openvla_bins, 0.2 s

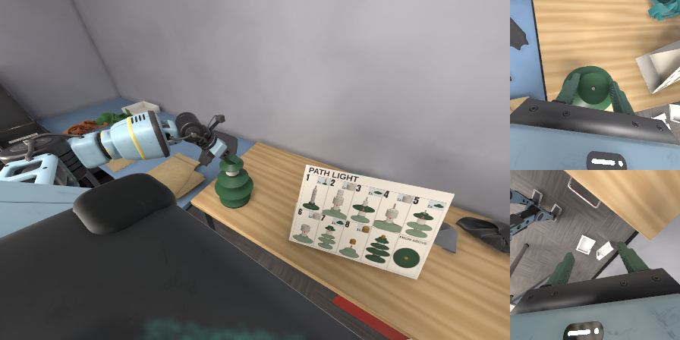R 543 386 181, 1 75 66, 96 -18 19, 80. L -92 -54 673, 50 35 79, 60 52 -61, 54. Base. Head 34 41. Camera 1441, 0 -75 -66

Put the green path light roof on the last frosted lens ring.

128 128 128 128 128 128 185 128 129 129 128 128 128 112 128 128 128 128 128
